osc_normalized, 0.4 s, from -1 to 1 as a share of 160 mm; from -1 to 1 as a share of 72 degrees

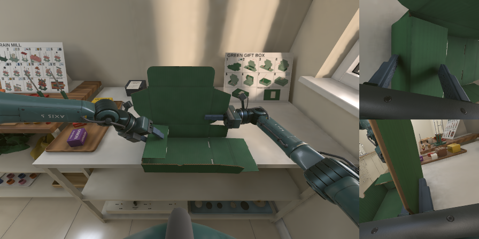R 579 -118 121, 1 100 -2, 100 -1 -6, 2. L 496 106 79, 32 -48 -82, -18 -88 44, 70. Base. Head 0 39. Camera 114 0 480, 78 0 -63, 0 -100 0

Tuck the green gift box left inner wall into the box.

[0.000, 0.000, 0.000, 0.000, 0.000, 0.000, 1.00, 0.000, 0.001, -0.009, 0.005, 0.003, 0.000, -0.27, 0.000, 0.000, 0.000, 0.000, 0.000]
